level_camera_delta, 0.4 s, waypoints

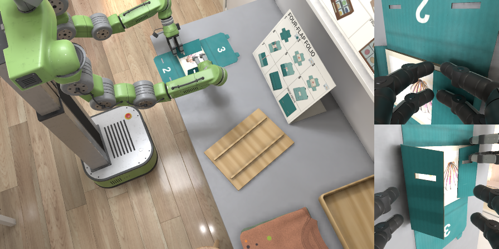R -30 1446 926, -25 74 62, -27 -67 69, 84, tips 18 -50 147, 18 50 147, -18 50 147, -18 -50 147. L -149 1500 1062, 24 81 -54, -32 59 75, 6, tips 18 11 146, 18 -11 147, -18 -10 146, -18 8 146. Base. Camera 1538, -6 91 40, 100 7 0

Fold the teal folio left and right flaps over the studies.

R529497542492501497501t500500500i500500500r500500500 L500502500500500500501t500500500i500500500m500500500r500508502 B500500500
